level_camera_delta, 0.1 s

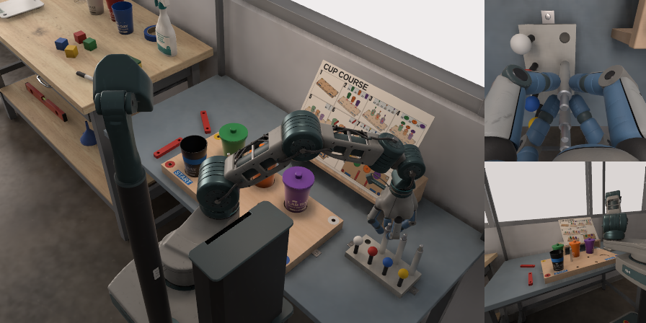R 416 1138 948, 0 100 0, 100 0 -6, 22, tips 0 -22 157, 20 0 156, 0 19 156, -20 0 156. Base. Camera 1226, 0 68 74, 100 0 0

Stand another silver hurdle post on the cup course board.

R500517500500500500496t500503501i499500502m500499502r501500502 B500500500
